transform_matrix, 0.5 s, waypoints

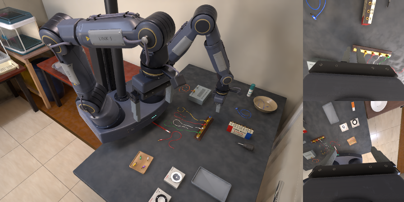R 415 -150 486, 0 0 -100, 0 -100 0, 110. L 360 392 99, 7 6 -100, 33 -94 -4, 18. Base. Camera 723 -421 882, -56 48 -67, 64 77 1
right matrix: 1.000 0.000 -0.002 0.415 0.000 -1.000 -0.002 -0.150 -0.002 0.002 -1.000 0.486; gripper: 0.110
left matrix: 0.939 0.335 0.075 0.360 0.330 -0.942 0.065 0.392 0.092 -0.036 -0.995 0.099; gripper: 0.018
base: 0.000 0.000 0.000

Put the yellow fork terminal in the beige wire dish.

left matrix: 0.968 0.249 0.004 0.332 0.249 -0.968 0.004 0.322 0.005 -0.002 -1.000 0.061
